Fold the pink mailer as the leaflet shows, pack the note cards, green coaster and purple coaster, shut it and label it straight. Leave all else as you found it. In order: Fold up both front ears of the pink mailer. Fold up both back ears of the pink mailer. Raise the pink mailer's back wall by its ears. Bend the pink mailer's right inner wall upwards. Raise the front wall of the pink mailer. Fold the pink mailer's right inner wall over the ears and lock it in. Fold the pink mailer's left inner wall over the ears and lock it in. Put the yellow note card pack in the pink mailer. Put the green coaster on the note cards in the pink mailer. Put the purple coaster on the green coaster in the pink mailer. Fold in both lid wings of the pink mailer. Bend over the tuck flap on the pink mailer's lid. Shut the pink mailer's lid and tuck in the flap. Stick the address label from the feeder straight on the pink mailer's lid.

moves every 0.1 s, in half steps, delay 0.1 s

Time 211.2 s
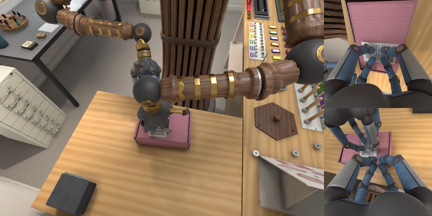C559 R472652353509569428447565555014t500484679i517500679m500517679r483500679e368584439 L486659330504599515562509422029t500524679i525500679m500476679r476500678e586577327

R440502478526524459500e460440546 L507512535502500501500
R439502475527526459500e468444537 L508512533t500503502r499500501
R439502475528526462500e471442523 L507512535
R442502478528524464500e474438511 L507512535
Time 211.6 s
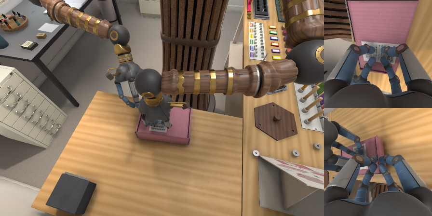C559 R458652348519577439479563575014t500484679i517500679m500517679r483500679e360572448 L487659336504599514562509422029t500525679i525500679m500476679r476500678e588578328

R451502482523522470500 L507514531
R466500488517516479500 L505514524
R483498493511508489500 L506514517502500501500
R494498498503504497500 Lr498500502
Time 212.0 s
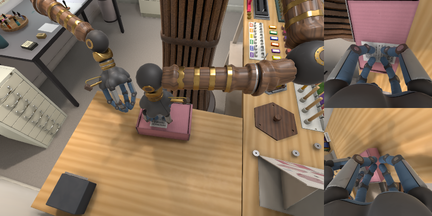C559 R449653345527582449503553585014t500484679i517500679m500517679r483500679e357562448 L487659340504599514562508422029t500525679i525500679m500476679r476500678e588579328

hold
R503500503500500500500
R504500502 Lr497500502
hold
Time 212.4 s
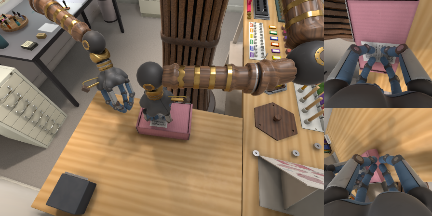C559 R448653345527582449504552585014t500484679i517500679m500517679r483500679e357563448 L487659340504599513562508422029t500525679i525500679m500476679r476500679e588579328

L505512509
R502498501 L503508508504502500500
L503502510502504501500r496499502
L504498512497506503500r496499502
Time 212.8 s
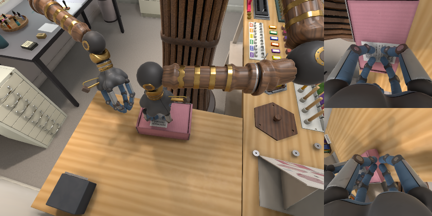C559 R448653345527582449504552585014t500484679i517500679m500517679r483500679e357563448 L487659340504599513561508421030t500525679i525500679m500476679r476501679e588579328

L503498514494504504500
L504502512492502503500
L504508510493500501500t500499500r500499500
L503512508493500501500t500498499r501500499
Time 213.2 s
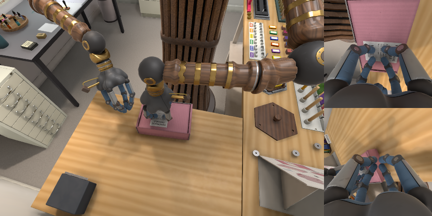C559 R448653345527582449504552585014t500484679i517500679m500517679r483500679e357563448 L487659342502600508559505419032t500527680i525500679m500476679r473500680e589579328

L503516508491500501500
L503516508486500503500r501500499
L503514510484500502500t500499500
L503512510486500503500
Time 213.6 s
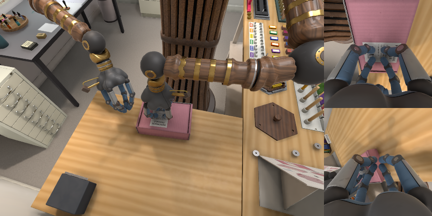C559 R448653345527582449504552585014t500484679i517500679m500517679r483500679e357563448 L488660342501600497559497419030t500525679i525500679m500476678r475499679e589579328

L504510506490502503500
L503510503495500502500m501498502
L502510501497500501500m502497502
L502510501497500501500i502498502m502496502
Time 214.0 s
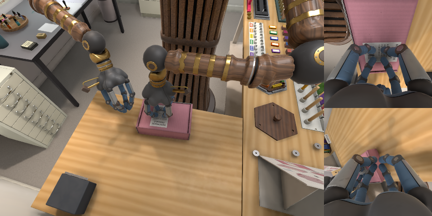C559 R448653345527582449504552585014t500484679i517500679m500517679r483500679e357563448 L488660343499600491559493419027t500524679i523502677m499478677r475500679e589579328

Li502497502
Lm502495503
Li503496503m503494503
hold
Li504496503m503493504
L502508501500500500500m504493504
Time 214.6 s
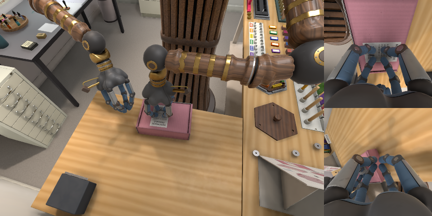C559 R448653345527582449504552585014t500484679i517500679m500517679r483500679e357563448 L488660343499600490559493419028t500524679i523501678m499477678r475500679e589579328

L502502501503500499500
L501498507507500499500i505496503e499496497
L504494517516500498500m503493503e501498498
L505496519519500497500i503499501
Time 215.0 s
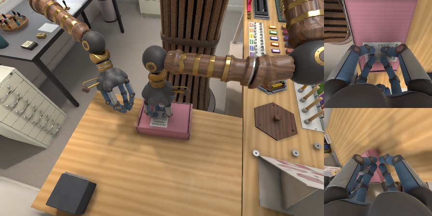C559 R448653345527582449504552585014t500484679i517500679m500517679r483500679e357563448 L488660344500600495558496419031t500524679i526498680m502474680r475500679e589579328

L507502516516500498500i499502499m499499500
L504508510i497503498m498504498
L503512508499500502500
L501514507491500501500t500501500m498504498
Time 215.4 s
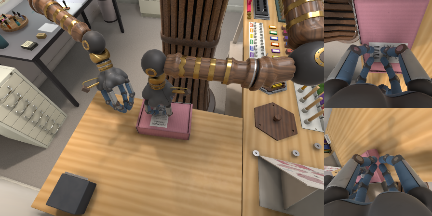C559 R448653345527582449504552585014t500484679i517500679m500517679r483500679e357563448 L488660347502600504558502419032t500524679i526499680m501473680r475500678e590580329

L503514510486500503500m499502499
L503512508483500504500r500500501
L502510505486500503500r500500501
L502510501490500503500
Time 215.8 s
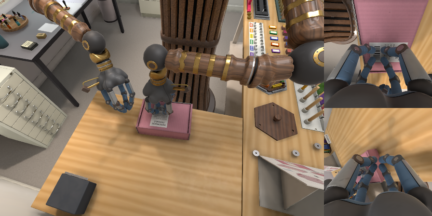C559 R448653345527582449504552585014t500484679i517500679m500517679r483500679e357563448 L488660348500600493559495419029t500525679i524501678m499476678r475500679e589580328

hold
hold
L503510499498500499500i503498502m501497502
hold
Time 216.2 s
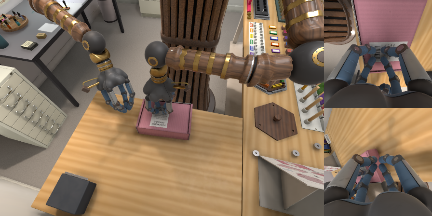C559 R448653345527582449504552585014t500484679i517500679m500517679r483500679e357563448 L488660348499600491558493419028t500525679i523501678m500477678r475500679e589580328

R501498503t500494500i506500500m500506500r494500500 L503508499t500506500i510498502m501490502r493499500
R501496503503502497500t500488500i511500500m500511500r488500500 L504506500t500511500i518498502m501482502r486499499
R500494504507506494500t500484500i516500500m500516500r484500500 L506494500t500515500i526498502m500474502r482500500
R499492508510508491500t500483500i518500500m500518500r482500500 L511478500t500514500i530499502m500470502r483500500
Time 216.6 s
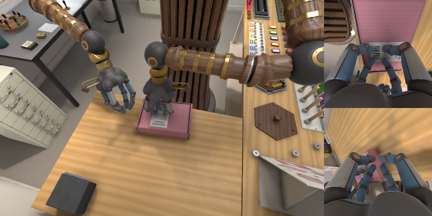C559 R448653345528582451507550587035t500472679i526500678m500527679r473500678e357561448 L488660348499600491558493419052t500536679i536499678m500464678r464500678e589580328

R495490511515512491500t500483500i518500500m500518500r482500500 L525464497i520500500r491500500
R495486513518514488500 L542450493501500503500i502501500m500498500r497500500
R495486513519514486500 L563450489503500508500i493501500m500507500e580468500
R495486513519516486500 L582456484504500510500i492501500m500508500e611472513
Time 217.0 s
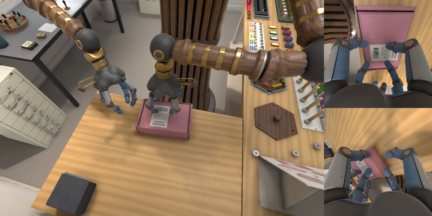C559 R446650348531585458520537591069t500455679i543500678m500544679r456500678e355555447 L496651346496600491558495419075t500544679i550499679m500450679r455500679e600575328

R495488513520516489500 L596466481508500512500m500505500e630462520
R493488512520514489500 L603476481510502513500e642460534
R494488510520514489500 L604480478509502515500i499500500e644470554
R494488510520516489500e499484493 L603480479509500515500e640478570
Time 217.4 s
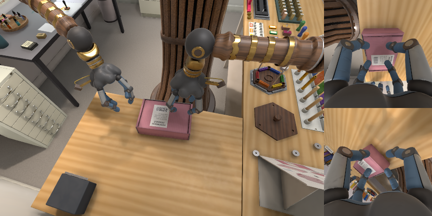C559 R445648350535588467533521592070t500455679i544500678m500544679r455500678e354550446 L517644341486599497558506418070t500545679i545500679m500455679r455500679e631567336

R495488513519514490500 L601482481509500515500e629474576
R495490513516512492500 L589484482509500515500e609478577
R494492509514512493500 L573486484506500511500
R496494505510508496500 L552490489506502507500
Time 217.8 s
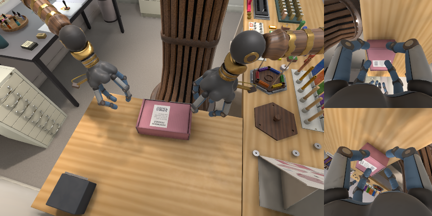C559 R444646353538589474544507589070t500455679i544500678m500545679r455500678e354547446 L536641338476597503556517419070t500545679i545500679m500455679r455500679e656563352

R498496504505504498500 L531494493
L512498496502500501500
L502500501
hold
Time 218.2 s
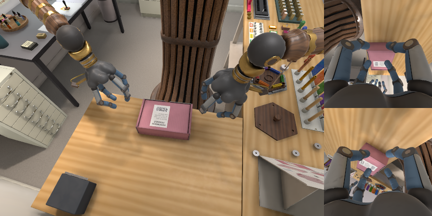C559 R443645353538589476546505589070t500455679i544500678m500545679r455500678e354547446 L540640337474596505555519419070t500545679i545500679m500455679r455500679e660562356

hold
hold
hold
R500498504
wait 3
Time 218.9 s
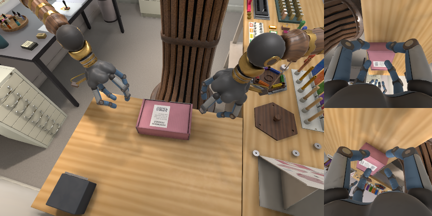C559 R443645354538589476546505589070t500455679i544500678m500545679r455500678e354546446 L540640337474596505556519419070t500545679i545500679m500455679r455500679e660562356

hold
hold
hold
hold
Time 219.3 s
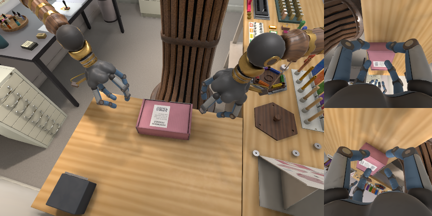C559 R443645354538589476546505589070t500455679i544500678m500545679r455500678e354546446 L540640337474596505556519419070t500545679i545500679m500455679r455500679e660562356

hold
hold
hold
hold
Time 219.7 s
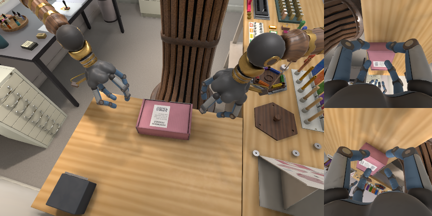C559 R443645354538589476546505589070t500455679i544500678m500545679r455500678e354546446 L540640337474596505556519419070t500545679i545500679m500455679r455500679e660562356

done
